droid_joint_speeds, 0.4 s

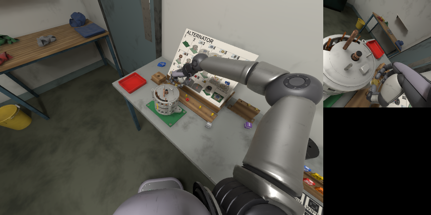R joints 118 41 48 83 -53 -37 -22, 596 -137 151, 0 -2 -100, 72 70 -1, 10, tips 14 22 90, 16 51 92, 5 37 55, -9 34 50. Torso joints 809. Base. Head -6 54. Camera 124 -11 612, 58 -5 -81, -10 -100 0

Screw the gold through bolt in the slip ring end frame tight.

[-0.32, -0.18, 0.36, -0.60, 0.36, -0.74, -1.14, 0.96, 0.003, 0.014, 0.000, -0.001, -0.015, 0.000, 0.000, 0.000, 0.017, 0.000, 0.000, 0.015, 0.000, 0.000, 0.000, 0.000, 0.00, 0.00]
